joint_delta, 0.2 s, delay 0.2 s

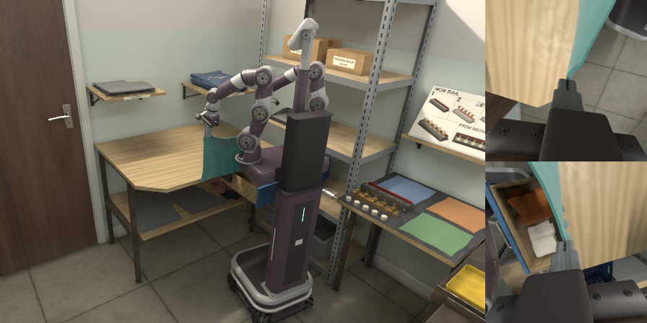R joints -40 -9 11 122 -8 46 -56, 304 -13 1076, 20 4 -98, 96 18 21, 2. L joints 45 -19 6 136 10 46 -131, 244 334 1075, 21 4 -98, -96 -17 -22, 3. Torso joints 679. Base. Camera -1320 1018 1744, 78 -45 -43, -47 -88 6

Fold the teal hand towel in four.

R493516455574493466516499 L535508496535505472453498 T501 B500500500
